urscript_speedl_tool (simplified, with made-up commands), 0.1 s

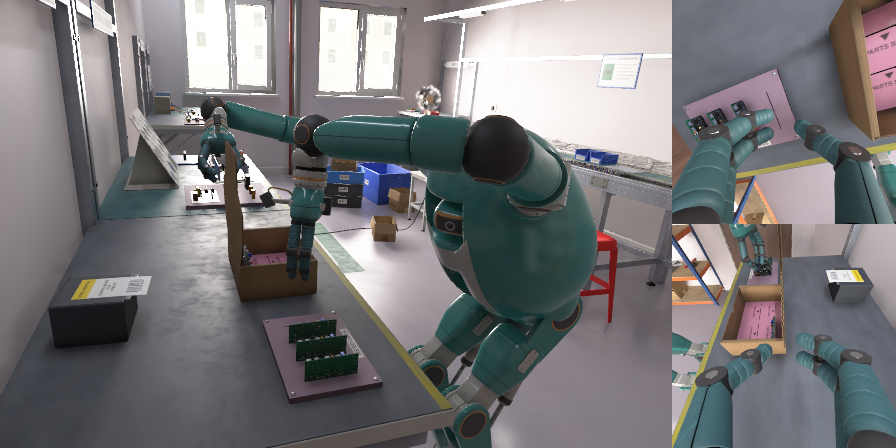R -269 246 1127, 26 57 -78, -95 -1 -32, 26, tips 0 -22 145, 12 21 146, -12 21 146. L -51 335 771, -8 99 -13, 9 14 99, 22, tips 0 20 145, 12 -19 147, -12 -19 147. Base. Camera 440, 1 31 95, 100 -4 0

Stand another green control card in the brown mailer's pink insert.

right: speedl(in_tool([0.000, 0.000, 0.000, 0.00, 0.00, 0.00]), a=5)
right: rq_move(203)
right: set_thumb([0.000, 0.000, 0.000])
right: set_index([0.000, 0.000, 0.000])
right: set_middle([0.000, 0.000, 0.000])
left: speedl(in_tool([-0.041, -0.194, 0.075, -0.02, -0.34, -1.15]), a=5)
left: rq_move(211)
left: set_thumb([0.000, 0.000, 0.000])
left: set_index([0.000, 0.000, 0.000])
left: set_middle([0.000, 0.000, 0.000])
set_base([0.000, 0.000, 0.00])
